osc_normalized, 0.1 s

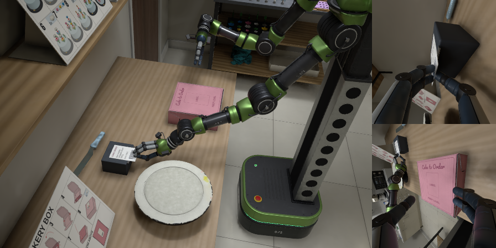R 595 -126 218, 9 70 -71, -2 -71 -71, 74, tips 0 -46 145, 12 44 146, -12 45 146. L 805 437 78, 92 37 -12, -11 -5 -99, 0, tips 0 7 144, 12 -6 146, -12 -6 146. Base. Camera 559 1460 1221, 3 -74 -68, -99 -9 5

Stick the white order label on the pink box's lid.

[0.000, 0.000, 0.000, 0.000, 0.000, 0.000, -0.16, 0.000, 0.000, 0.000, 0.000, 0.000, 0.000, 0.000, 0.000, 0.000, -0.002, -0.001, 0.021, 0.002, 0.015, 0.000, 1.00, 0.000, 0.000, 0.000, 0.000, 0.000, 0.000, 0.000, 0.000, 0.000, 0.000, 0.000, 0.000]
